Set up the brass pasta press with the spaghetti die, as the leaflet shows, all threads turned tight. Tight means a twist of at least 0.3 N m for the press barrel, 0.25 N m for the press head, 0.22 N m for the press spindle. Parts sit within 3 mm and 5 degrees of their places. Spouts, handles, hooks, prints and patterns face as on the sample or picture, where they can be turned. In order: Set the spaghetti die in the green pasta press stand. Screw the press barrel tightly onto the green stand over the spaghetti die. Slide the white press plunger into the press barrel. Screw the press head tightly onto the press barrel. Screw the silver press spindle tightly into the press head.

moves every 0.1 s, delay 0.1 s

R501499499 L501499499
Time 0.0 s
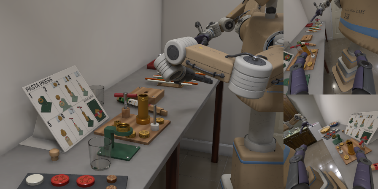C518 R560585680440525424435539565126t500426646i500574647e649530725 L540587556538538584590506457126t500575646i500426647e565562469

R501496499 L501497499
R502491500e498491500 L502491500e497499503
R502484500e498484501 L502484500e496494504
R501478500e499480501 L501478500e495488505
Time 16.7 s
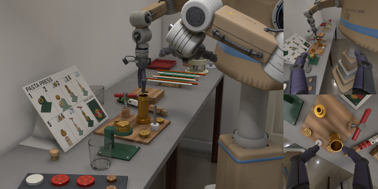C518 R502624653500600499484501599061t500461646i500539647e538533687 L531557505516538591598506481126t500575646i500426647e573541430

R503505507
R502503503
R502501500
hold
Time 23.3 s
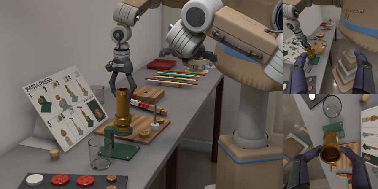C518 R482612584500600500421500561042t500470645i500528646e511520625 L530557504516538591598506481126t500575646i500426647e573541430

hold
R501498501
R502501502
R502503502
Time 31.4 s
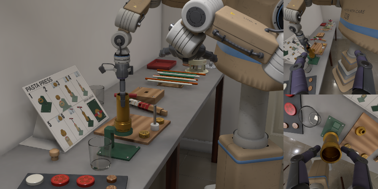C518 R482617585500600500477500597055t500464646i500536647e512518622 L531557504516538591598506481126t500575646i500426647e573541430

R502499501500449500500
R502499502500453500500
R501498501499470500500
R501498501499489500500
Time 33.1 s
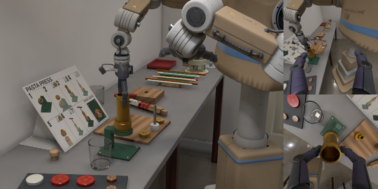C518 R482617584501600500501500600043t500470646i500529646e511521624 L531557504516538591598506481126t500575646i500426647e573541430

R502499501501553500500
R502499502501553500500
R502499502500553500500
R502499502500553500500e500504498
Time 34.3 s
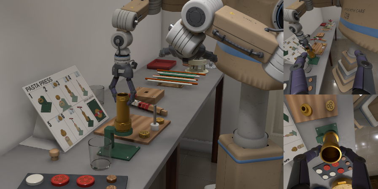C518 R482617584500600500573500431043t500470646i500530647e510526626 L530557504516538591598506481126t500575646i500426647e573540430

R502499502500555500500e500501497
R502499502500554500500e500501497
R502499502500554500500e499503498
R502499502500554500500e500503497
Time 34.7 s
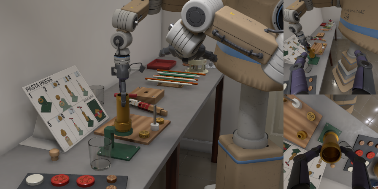C518 R482617584500600500490500401043t500470646i500530647e511526625 L531557504516538591598506481126t500575646i500426647e573541430

R502499501500554500500e499500497
R502499501500553500500e499500497
R502499502499553500500e500500497
R502499502499553500500 Le497497501
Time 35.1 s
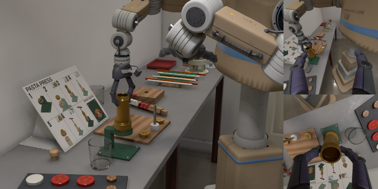C518 R482617584500600500420500440043t500470646i500530647e510526625 L531557504516538591598506481126t500575646i500426647e573540430

R501500501500550500500e499508497
R501499501500531500500
R501499502500510500500
hold
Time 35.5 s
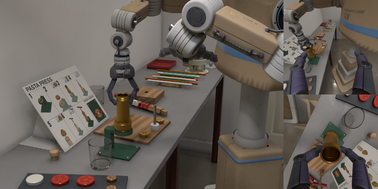C518 R482617584500600500401500483043t500470646i500530647e510528625 L531557504516538591598506481126t500575646i500426647e573541430

hold
Rt500508498i500487497
Rt500501500i500499500
R502499501500497501500t500498500i500502500
R502499501500490500500t500496500i500504500
R501499502500473500500t500494500i500505500
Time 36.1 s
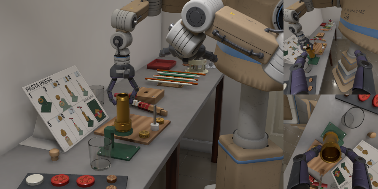C518 R482617584500600500402500479047t500468646i500532647e510528625 L531557504516538591598506481126t500575646i500426647e573541430

R501499501500455500500
R502499501500447500500t500498500
R502498502499446500500i500501500e501487496
R502498502499445500500
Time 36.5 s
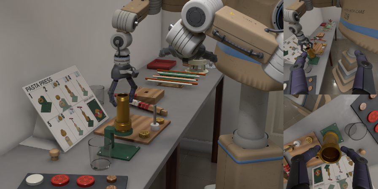C518 R482617584500600500436500423055t500464646i500536647e511523624 L531557504516538591598506481126t500575646i500426647e573540430

R501499502500447500500
R501499502500445500500
R502498501500445500500
R502498501500446500500e501498496
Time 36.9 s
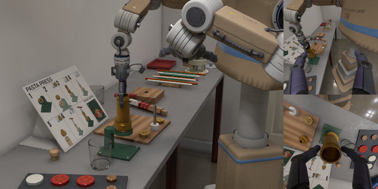C518 R482617584500600500512500401055t500464646i500536647e511519622 L531557504516538591598506481126t500575646i500426647e573540430

R501499502500445500500
R501499502500445500500e500502498
R502498501499445500500e500503498
R502499502499445500500e500502498
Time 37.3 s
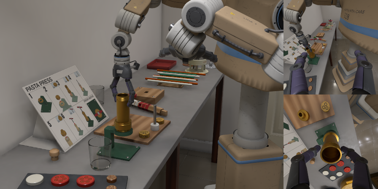C518 R482617584500600500581500442055t500464646i500536647e511519622 L531557504516538591598506481126t500575646i500426647e573541430

R501499502500446500500e500502498
R501499501500446501500e500503496
R502499501500446500500e500502498
R502499502500445500500
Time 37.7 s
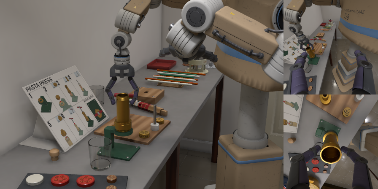C518 R482617584500600500598500520055t500464646i500536647e511519622 L531557504516538591598506481126t500575646i500426647e573541430

R501499502500446500500e500501498
R501498501499446500500e499505500
R502499502500446500500
R502499502500446501500e500502498
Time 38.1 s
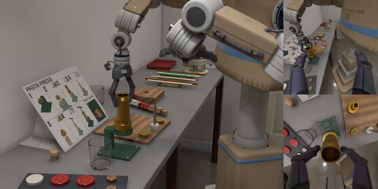C518 R482617584501600500552500585055t500464646i500536647e511519622 L531557504516538591598506481126t500575646i500426647e573541430

R501498501499445500500
R501499502500445500500e500503498
R501499501500446500500e500503498
R502499501500446500500e500502498
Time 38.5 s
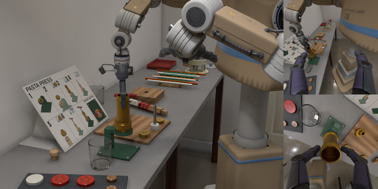C518 R482617584500600500473500596055t500464646i500536647e511519622 L531557504516538591598506481126t500575646i500426647e573541430

R501498502500449500500
R501499502500469500500
R502499501499489500500
hold
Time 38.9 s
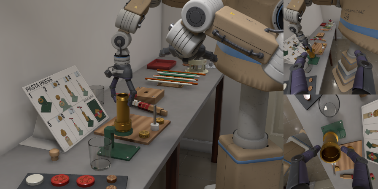C518 R482617584500600500424500565055t500464646i500536647e512518622 L531557504516538591598506481126t500575646i500426647e573541430

hold
R501499502t500505500i500495500
hold
R501499502500501500500t500505500i500495500
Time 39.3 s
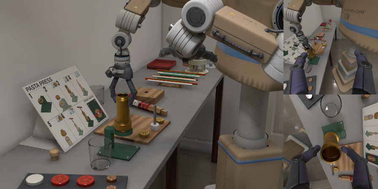C518 R482617584500600500424500564054t500465646i500535647e512518622 L531557504516538591598506481126t500575646i500426647e573541430

R501499501500503500500t500506500i500495500
R502499501500509500500t500501500i500498500
R502498502500517500500t500506498i500491498
R501499502500532500500t500511497i500481495
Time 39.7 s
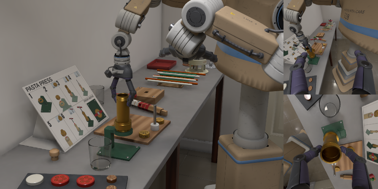C518 R482617584500600500431500572047t500469647i500532647e511519622 L531557504516538591598506481126t500575646i500426647e573541430

R501499502500546500500t500516495i500475492
R501499502500553500500
R501499501500555500500t500517496i500476493
R502498501500553500500
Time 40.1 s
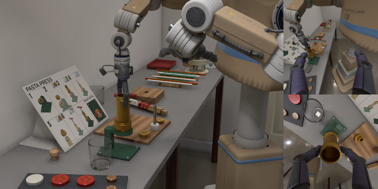C518 R482618584500600500492500600043t500470646i500530646e511523624 L531557504516538591598506481126t500575646i500426647e573541430

R502498502500554500500
R501499502501553500500e500507496
R502499502501554500500
R502499502500555500500e500503498
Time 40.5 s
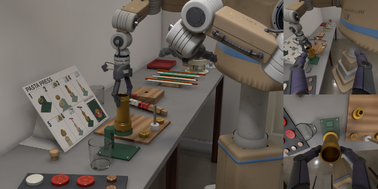C518 R482618584500600500559500581043t500470646i500530646e511526625 L530557504516538591598506481126t500575646i500426647e573541430

R502499502500555500500e499499497
R502499502500553500500e501500496
R502499502500554500500e500499496
R502498502500553500500
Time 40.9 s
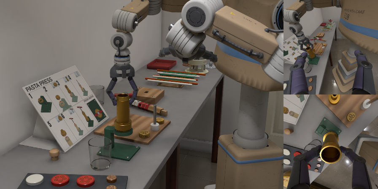C518 R482618584500600500600500503043t500470646i500530647e510526625 L531557504516538591598506481126t500575646i500426647e573541430

R502499502500555500500e500501496
R502499502500554499500e500499495
R502499502500554499500e501502495
R502498502500553500500e499502498
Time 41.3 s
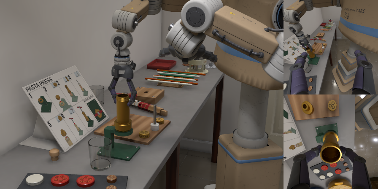C518 R482618584500600500570500428043t500470646i500530647e510527625 L531557504516538591598506481126t500575646i500426647e573541430

R502499502500553500500e500501497
R502499502500553500500e499500497
R502499501500555500500e500502496
R502499501500555500500e499500497
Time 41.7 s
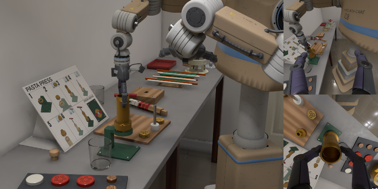C518 R482618584500600500496500400043t500470646i500530647e511527625 L531557504516538591598506481126t500575646i500426647e573541430

R502498502499554500500
R502499501499554500500e500502499
R502499501500554500500e499499496
R502499501500553500500e500500496
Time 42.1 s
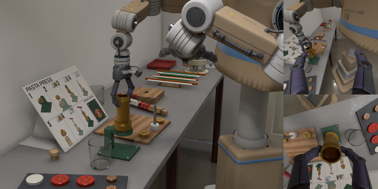C518 R482618584500600500425500434043t500470646i500530647e510527625 L530557504516538591598506481126t500575646i500426647e573541430

R501499501500551500500
R501499502500531500500
hold
hold
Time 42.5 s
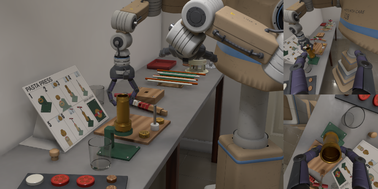C518 R482618584500600500401500487043t500470646i500530647e510528625 L531557504516538591598506481126t500575646i500426647e573541430

hold
Rt500508498i500487497
Rt500501500i500499500
R502498501500497500500t500498500i500502500
R502498501500491500500t500496500i500504500
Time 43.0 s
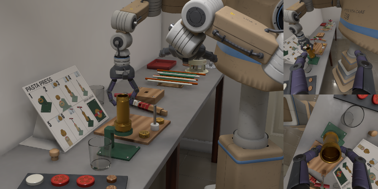C518 R482618584500600500401500485046t500469646i500532647e510528625 L531557504516538591598506481126t500575646i500426647e573541430

R502499501500474500500t500495500i500505500
R501499502500457500500
R501499502499450500500i500502500e501488495
R502499502499451500500
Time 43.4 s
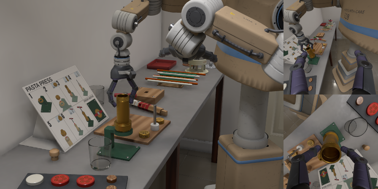C518 R482618584500600500418501443055t500464646i500536647e511527625 L531557504516538591598506481126t500575646i500426647e573541430

R502498502500450500500
R501499501500450500500
R501499501500450500500
R502499502500450500500
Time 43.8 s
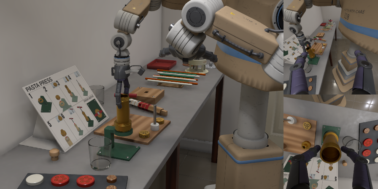C518 R482618584500600500490500401055t500464646i500536647e511521622 L531557504516538591598506481126t500575646i500426647e573541430

R502498502499449500500e500500499
R501498502499449500500
R501499502500450500500e500502498
R502499502500450501500
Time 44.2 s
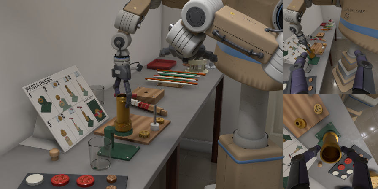C518 R482618584501600500562500422055t500464646i500536647e511520622 L531557504516538591598506481126t500575646i500426647e573541430

R502499502500450501500e500502498
R501498501500449500500
R501499502500450500500e500503497
R502499502500449500500
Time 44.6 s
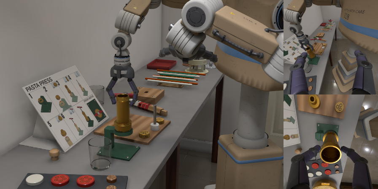C518 R482618584500600500599500487055t500464646i500536647e511520622 L531557504516538591598506481126t500575646i500426647e573541430

R502499502500450500500e500502497
R501499501500449500500e500503497
R501499501500449500500e500502498
R502499502500449500500e500502498
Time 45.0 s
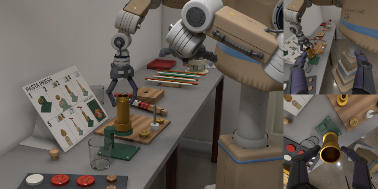C518 R482618584500600500580499560055t500464646i500536647e511520622 L531557504516538591598506481126t500575646i500426647e573541430

R502498502499449500500e500502498
R501499502499449500500e500501498
R501499502500450501500e500502498
R502499501500449501500
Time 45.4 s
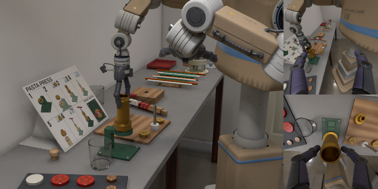C518 R482618585500600500525500597055t500464646i500536647e511519622 L531557504516538591598506481126t500575646i500426647e573541430

R502499501500449500500e500502498
R501498501500449500500
R501499502500450500500e501498495
R501498502500454500500
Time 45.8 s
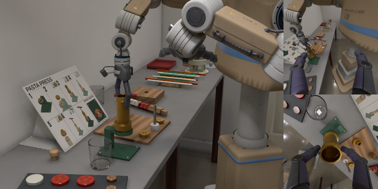C518 R482618584500600500442500582055t500464646i500536647e512518622 L531557504516538591598506481126t500575646i500426647e573541430

R501498501499471500500
R501499502500489500500
R502499502
hold
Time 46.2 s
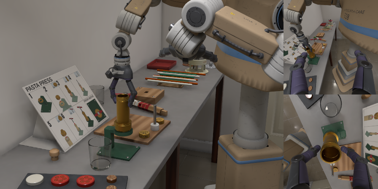C518 R482618584500600500423500564055t500464646i500536647e512517621 L531557504516538591598506481126t500575646i500426647e573541430

Rt500506500i500495500
hold
Ri500495500
R501499502499501500500t500506500i500495500
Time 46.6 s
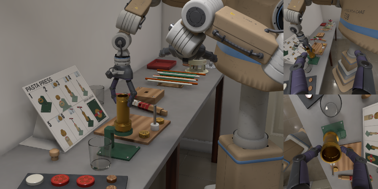C518 R482618584500600500423500564047t500468647i500532647e512517621 L531557504516538591598506481126t500575646i500426647e573541430

R501499502499503500500t500505499i500494499
R501499502500509500500t500510497i500485496
R501499502500517500500t500516495i500477493
R501499501500532500500t500517495i500477493
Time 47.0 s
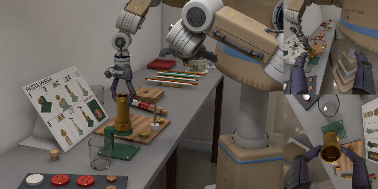C518 R482618584500600500433500574044t500470646i500530646e512518622 L531557504516538591598506481126t500575646i500426647e573541430

R501499502500546500500t500517495i500476493
R501498502500552500500
R501498502500554500500
R501499502500553500500i500477493
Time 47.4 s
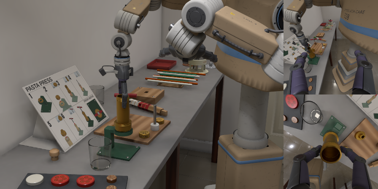C518 R482618584500600500491500600043t500470646i500530646e511522623 L531557504516538591598506481126t500575646i500426647e573541430

R502499502500554500500
R502498502500553500500
R501499502500553500500e500507498
R502499502501553500500e501503494
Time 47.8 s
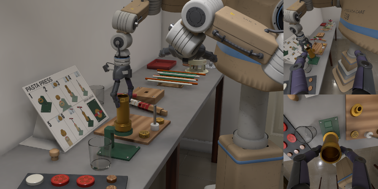C518 R482618584500600500573500568043t500470646i500530646e510527625 L530557504516538591598506481126t500575646i500426647e573541430

R502498502500555500500e500500496
R502499502500555500500e500500496 Le496499502
R502499502500553500500
R502498502500552500500e500501497
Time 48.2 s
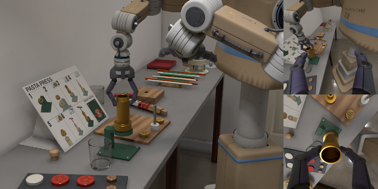C518 R482618584500600500600500492043t500470646i500530646e510528625 L531557504516538591598506481126t500575646i500426647e573541430

R502499502500553500500e500496495
R502498502500553500500
R502498502500555500500e499502497
R502499502500554500500e500502496
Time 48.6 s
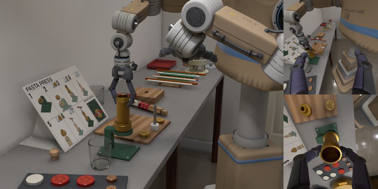C518 R482619584500600500571500429043t500470646i500530646e510527625 L531557504516538591598506481126t500575646i500426647e573541430

R502499501500553500500e500500495
R502498501500553500500e500499495
R502498501500553500500e499501496
R502499501499555500500e499502499
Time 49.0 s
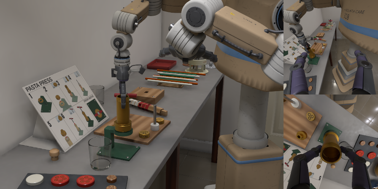C518 R482619584500600501488501401043t500470646i500530646e511527625 L531557504516538591598506481126t500575646i500426647e573541430

R502499502499554500500e500500499
R502498501500553500500
R502499501500554500500e500503497
R502499501500498500500e500502496
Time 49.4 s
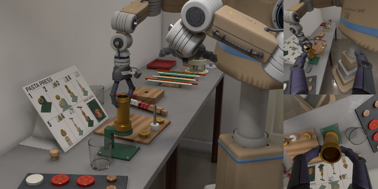C518 R482619584500600500419500441043t500471646i500530646e510528625 L531557504516538591598506481126t500575646i500426647e573541430

R501498502e500502496 L502497502
Re499500496
hold
hold
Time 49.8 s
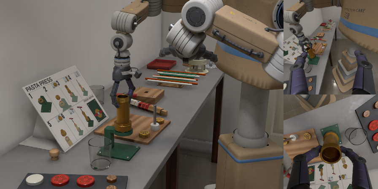C518 R482619584500600500434500425043t500470646i500530646e510528625 L531557504516538591598506481126t500575646i500426647e573540430

hold
R501498502500500500500t500526491i500464486
R501498502499503500500t500535484i500452475
R501498502499505501500t500536484i500451474
R501498502500509501500e499496497
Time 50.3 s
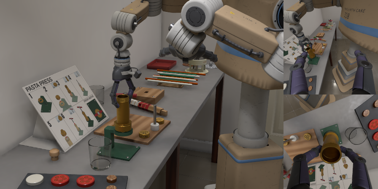C518 R482619584500600500431500428042t500471646i500529646e510528626 L531557504516538591598506481126t500575646i500426647e573540430

R500498502500513500500
R500498502500516500500
R500498502500518500500
R500498502500517500500e500500496
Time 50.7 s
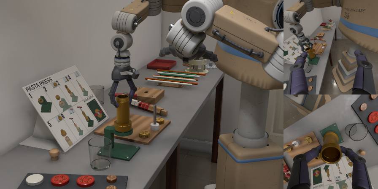C518 R482619584500600500419500442041t500471645i500529646e510528625 L531557504516538591598506481126t500575646i500426647e573540430

R501498501500516500500e499496495
R501498501500511500500
R501498501500506500500
hold
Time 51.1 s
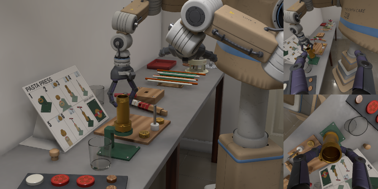C518 R482619585500600500411500454042t500471645i500530646e510527625 L531557504516538591598506481126t500575646i500426647e573540430

hold
Rt500519494i500472491
R501497501500505500500t500500501i500499500
R501491501t500498500i500502500
R502484502t500496500i500504500
R507475507501501501500t500493499i500508500e501481506
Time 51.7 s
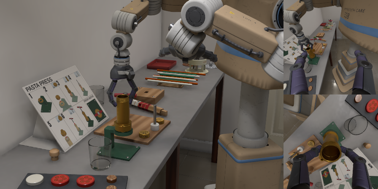C518 R481618585500600500410500456046t500469646i500531647e510526625 L530557504516538591598506481126t500575646i500426647e573540430

R514472516502499502500t500492500i500508500e502473515
R526487531504498503500t500494500e502482527
R535505544507497503500t500498500
R539516550508495504500i500497500
